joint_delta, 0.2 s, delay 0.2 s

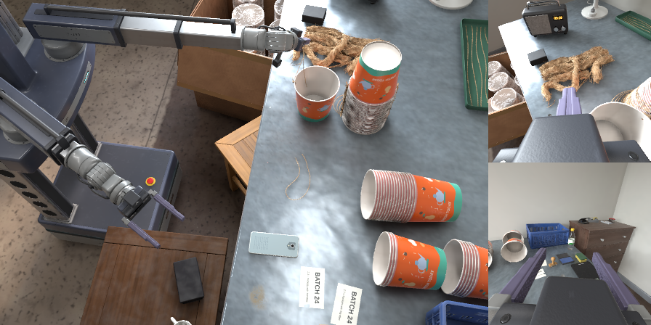R joints 28 2 8 0 -6 0, 622 -474 1127, 88 -47 -10, -47 -88 0, 80. L joints 0 171 179 -47 -69 71, 887 337 1000, 36 68 -64, 88 -47 0, 0. Torso joints 663. Camera 950 -836 2199, -14 47 -87, 98 18 -6

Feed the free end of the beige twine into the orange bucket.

R500500500497500503500 L499487486545612380500
